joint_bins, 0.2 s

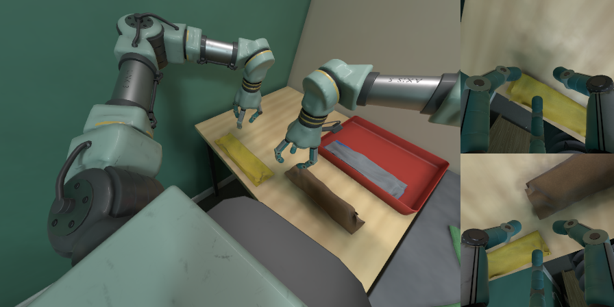R joints 110 -2 -106 88 -96 90 41, 444 93 90, 0 -1 -100, -95 -30 0, 50, tips 0 -33 147, 28 16 147, -28 17 147. L joints 114 49 -117 102 -116 102 -25, 502 331 87, 4 16 -99, 74 -67 -8, 50, tips 0 33 147, 28 -17 147, -29 -16 147. Torso joints 251. Base. Camera 85 51 481, 49 41 -77, 64 -77 0

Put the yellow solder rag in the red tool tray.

127 124 130 133 126 126 139 89 128 128 128 128 128 128 128 128 128 130 137 125 138 123 128 129 89 128 128 128 128 128 128 128 128 128 128 128 128 128
